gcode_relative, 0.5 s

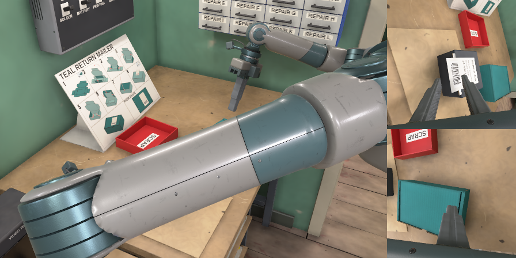R 643 -95 135, -2 37 -93, 9 -92 -37, 0. L 567 376 93, 42 -64 -65, 14 -66 74, 44. Base. Camera -111 738 794, 63 -54 -56, -65 -76 2

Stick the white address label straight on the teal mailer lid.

T2 G91 G1 X0.0 Y-0.3 Z-0.6 A0.0 B0.1 C0.4 S43.8
